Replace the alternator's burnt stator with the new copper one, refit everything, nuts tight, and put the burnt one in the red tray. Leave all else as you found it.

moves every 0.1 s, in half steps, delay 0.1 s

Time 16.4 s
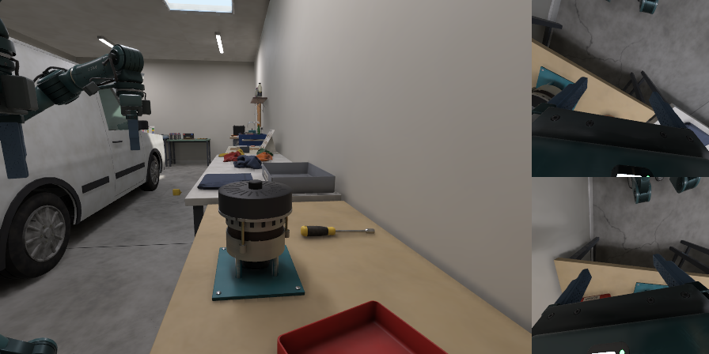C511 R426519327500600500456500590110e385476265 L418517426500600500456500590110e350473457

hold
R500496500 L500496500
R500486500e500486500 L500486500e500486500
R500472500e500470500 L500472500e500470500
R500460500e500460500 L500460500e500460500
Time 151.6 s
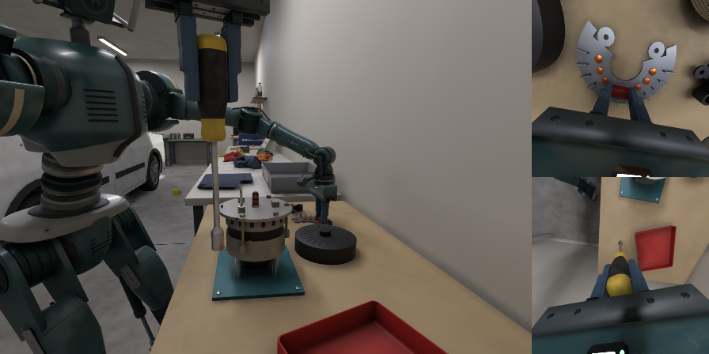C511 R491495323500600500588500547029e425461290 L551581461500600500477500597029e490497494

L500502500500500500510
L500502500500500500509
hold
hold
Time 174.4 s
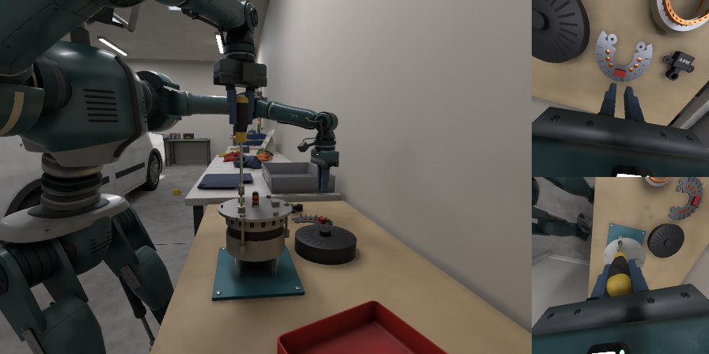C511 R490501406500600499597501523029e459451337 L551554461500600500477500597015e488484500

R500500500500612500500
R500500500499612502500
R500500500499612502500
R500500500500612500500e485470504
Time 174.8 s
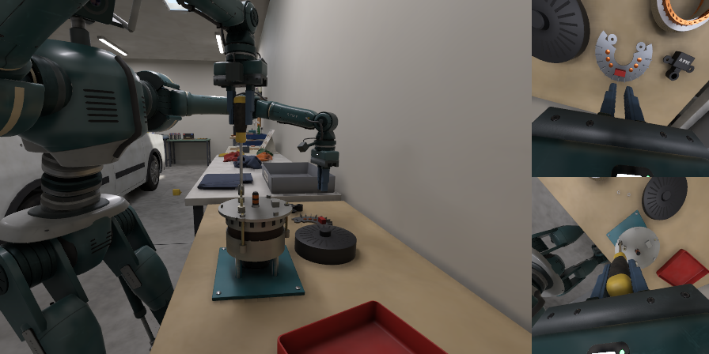C511 R490501406499600499582500443029e457447338 L551553461500600500477500597015e488484500

R498498499500612500500
R498498499499612502500
R500500500500612503500
R500500500500614500500
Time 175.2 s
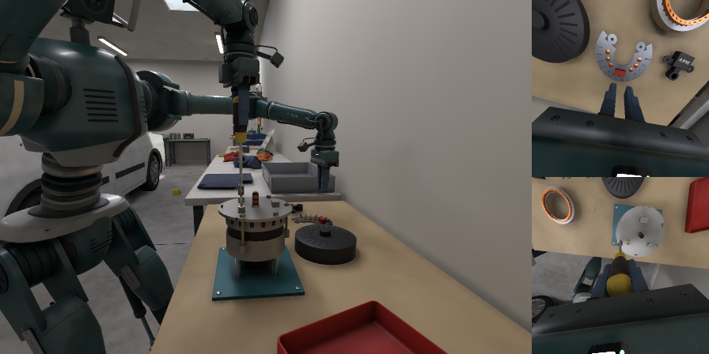C511 R490501406499600500524500403029e453441339 L551553461500600500477500597015e488484500

R498500499499614502500e478466513
R500498500499612502500
R503498500499614502500
R500500500499612502500
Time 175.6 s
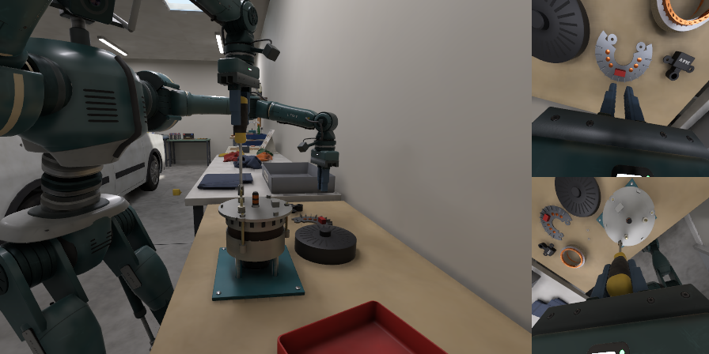C511 R490501406500600500435500424029e449434342 L551553461500600500477500597015e488484500

R498500499500614500500
R498500499500612500500
R500500500500604503500
R500506500500566503500
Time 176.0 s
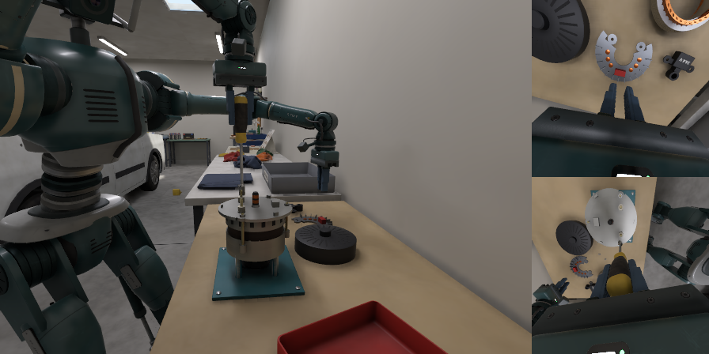C511 R489501405500600501400500495029e444428347 L551553461500600500477500597015e488484500

R500512500
R500510500
hold
hold
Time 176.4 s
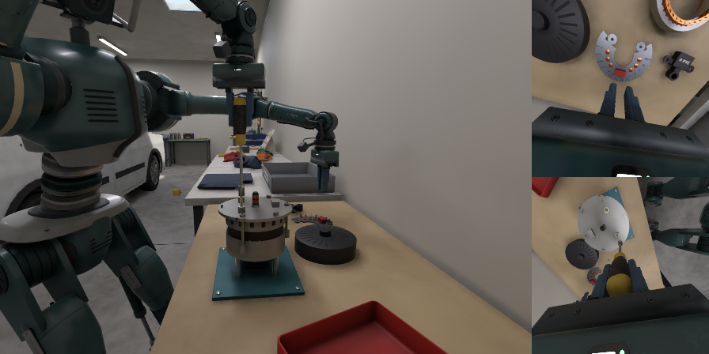C511 R489502405500600501400500506029e444427348 L551553461500600500477500597015e488484500

R500508500500452500500
R500508500500406497500
R501510498501388498500e524528475
R501510498501386498500
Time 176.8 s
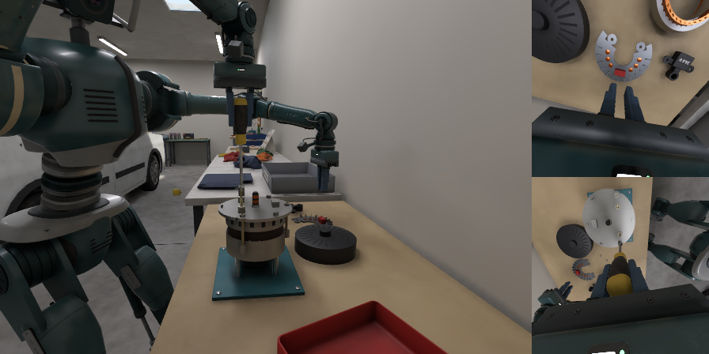C511 R489502405500600501416500446029e447431344 L551553461500600500477500597015e488484500

R500510500501384498500
R500510500501384498500
R500510500500384500500
R500510500500384500500
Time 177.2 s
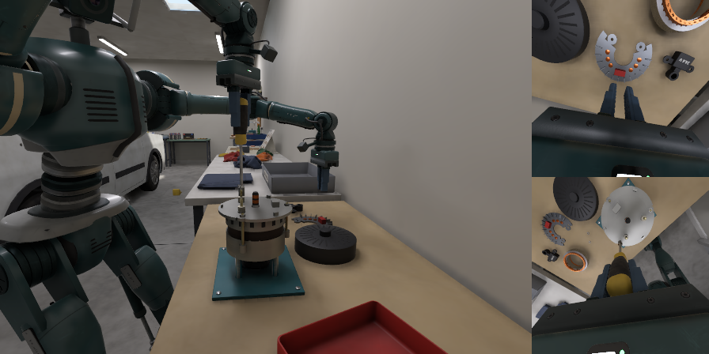C511 R489502406500600500484500401029e452438340 L551553461500600500477500597015e488484500

R500510500500384500500
R501510498502384501500e518534489
R501510498502386501500e514530491
R500510500500386500500
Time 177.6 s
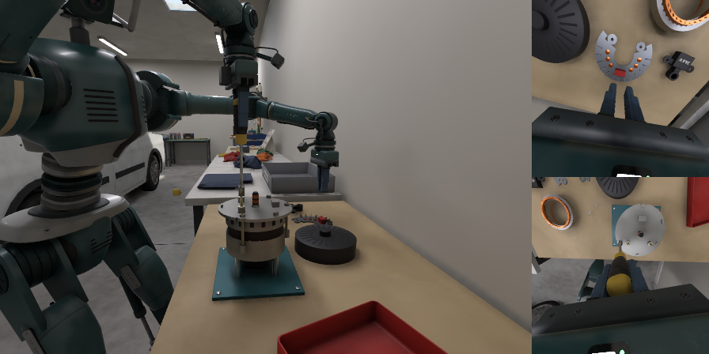C511 R490502406500600500554500416029e455444338 L551553461500600500478500597015e488484500

R500510500500386500500
R501510498500384500500
R501510498502384501500
R501510498500386500500e512528494
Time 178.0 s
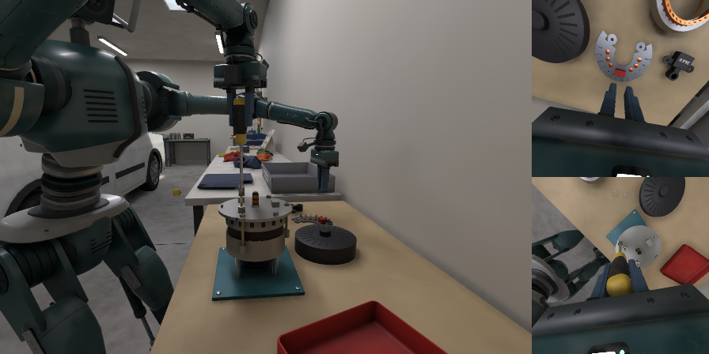C511 R490502406500600499599500485029e458450337 L551553461500600500477500597015e488484500

R500510500500386500500e511524496
R500510500500384500500e512528497
R501510498500384500500e511528496
R501510498500384500500e510526497
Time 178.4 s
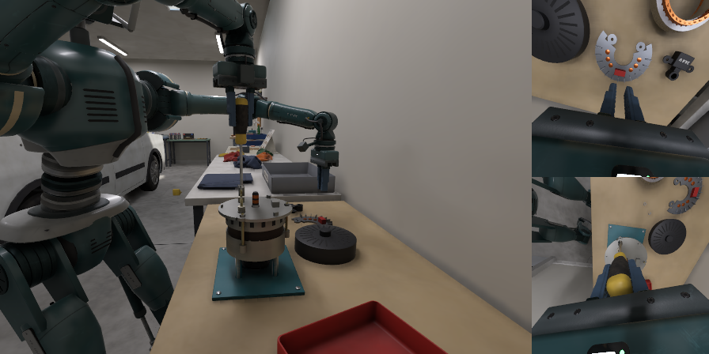C511 R490502406501600499578500562029e460454337 L551553461500600500477500597015e488484500

R501510498500384500500e510526497
R501510498500386500500e510526500
R503510500500384500500e508526499
R503510500500386500500e509524502
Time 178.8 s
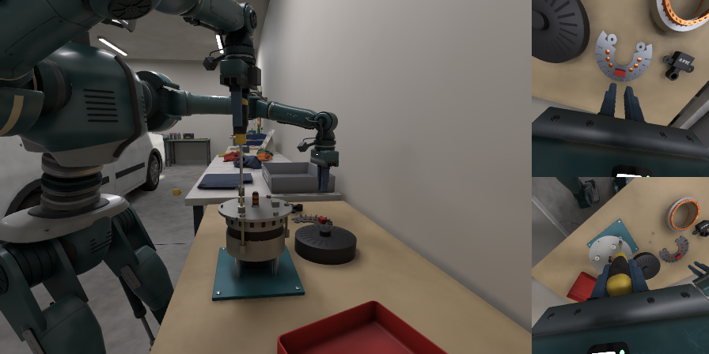C511 R490502406501600500506500600029e462459336 L551553461500600500477500597015e488484500

R503510500500384500500e509524502
R502510501501392498500e507524498
R501510498501432498500e504514498
R503510500500474500500e501508498
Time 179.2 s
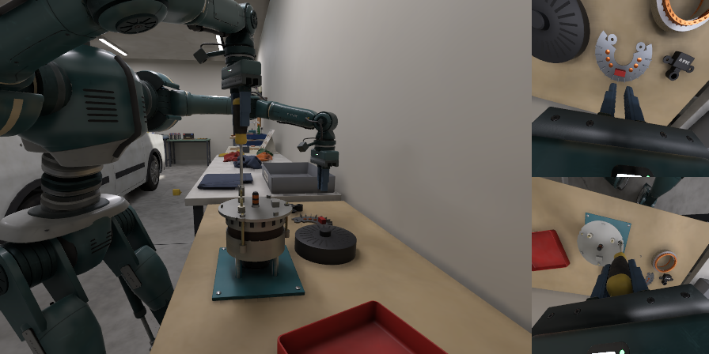C511 R490502406501600500441500580029e463462337 L551553461500600500477500597015e488484500

R503510500
hold
R501508498
R501494498
R501480498500502500500
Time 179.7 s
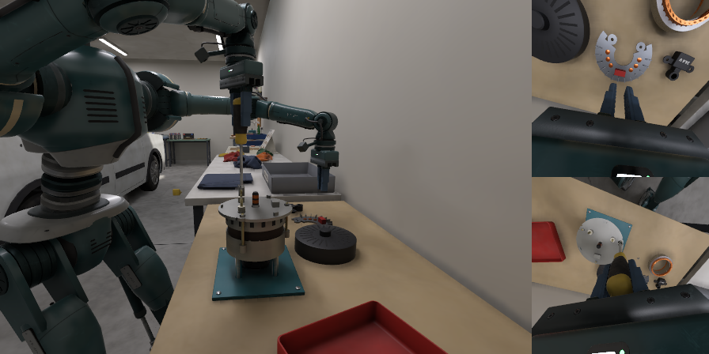C511 R490501406500600500439500579029e463462337 L551553461500600500477500597015e488484500

R500472500501524498500
R499474502503550500500
R502472501503578500500
R503468500503600502500
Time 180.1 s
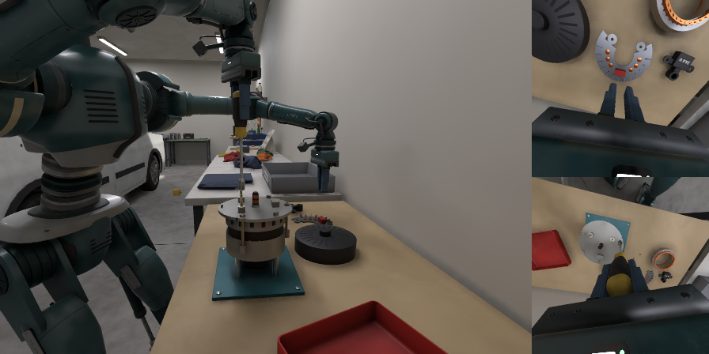C511 R490495406501600501470499595029e461458337 L551553461500600500477500597015e488484500

R504468498503608502500
R506472495503610502500
R514480491503612502500
R521490486505612504500e487476490
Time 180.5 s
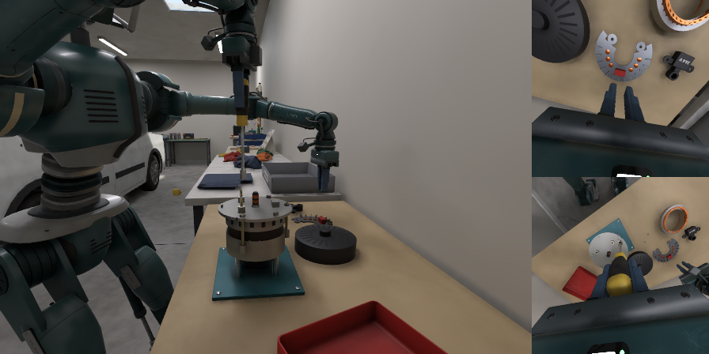C511 R492490405501600503548497588029e459452337 L551553461500600500477500597015e488484500

R528496483505612504500e487478490
R529498482505610504500
R529500482506610505500
R528500479506612505500
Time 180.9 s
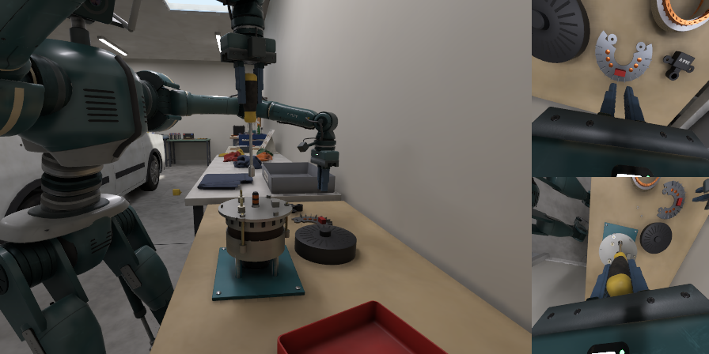C511 R498489402502600506597496523029e457448335 L551553461500600500477500597015e488484500

R528500479505612506500
R529498482505610506500
R529498482507610508500e492484501
R530498480507612508500e490482503
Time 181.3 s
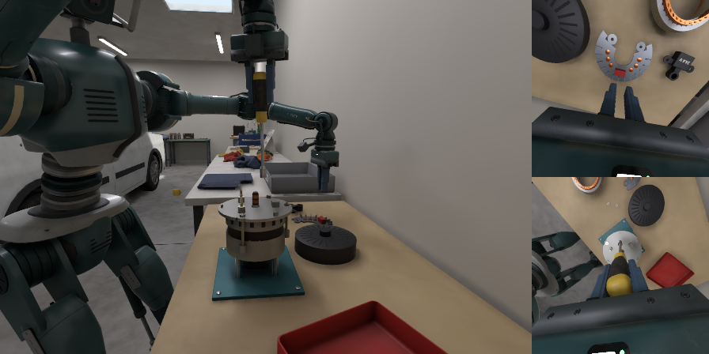C511 R504489397503600508583501444029e455446334 L551554461500600500477500597015e488484500

R530500480506612509500e492486504
R530500480507610510500e495488504
R529500482507610510500
R527498481507610510500
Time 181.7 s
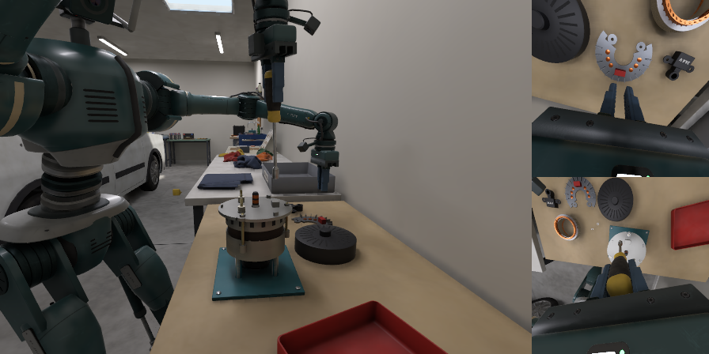C511 R510489393504599510515509402029e454443335 L551553461500600500477500597015e488484500

R527500481507612510500
R526502482509612512500
R524508485508610513500
R518514489509610514500
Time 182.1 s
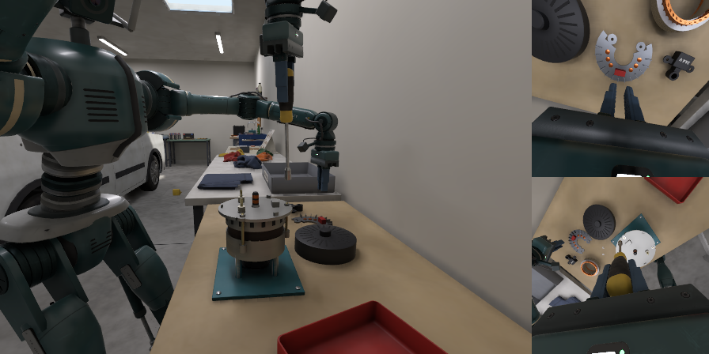C511 R515490390505599512445513417029e453442336 L551553461500600500477500597015e488484500

R510520493509610514500
R506524495509610514500
R504528498509608514500e491486506
R500530500509600514500
